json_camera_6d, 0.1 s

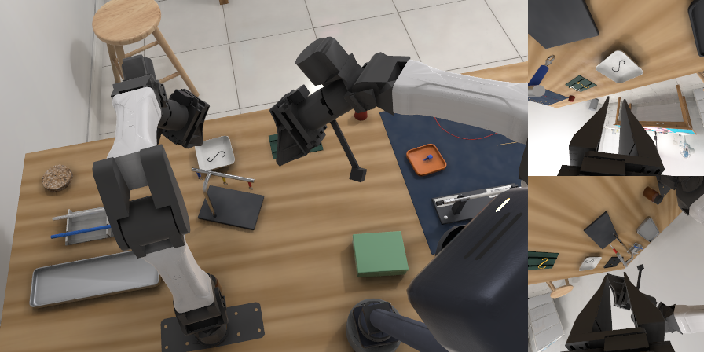R 39 -34 871, -70 39 60, -40 49 -78, 26. L -149 -78 1011, 49 3 87, -73 -53 42, 22. Camera 911, -10 -52 -85
{"right": {"position": [0.039, -0.034, 0.871], "rotation": [0.593, 0.784, 0.184, -0.401, 0.486, -0.777], "gripper": 0.026}, "left": {"position": [-0.149, -0.078, 1.011], "rotation": [-0.474, 0.848, 0.238, -0.735, -0.530, 0.423], "gripper": 0.022}}

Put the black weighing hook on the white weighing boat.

{"done": true}
